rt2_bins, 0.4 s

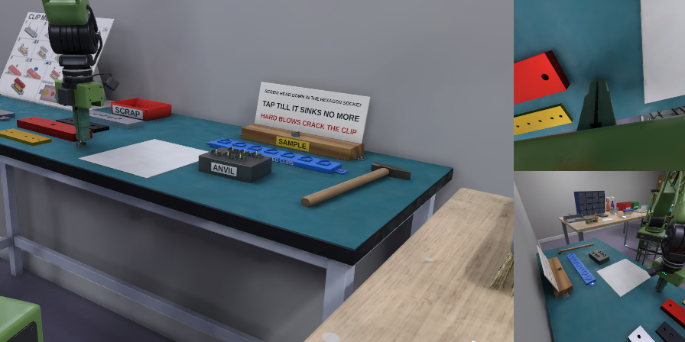R 817 245 10, 1 -3 -100, -32 -95 3, 1. Camera -232 -471 338, 92 26 -30, 29 -96 5

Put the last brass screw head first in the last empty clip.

0 128 128 126 128 128 128 255
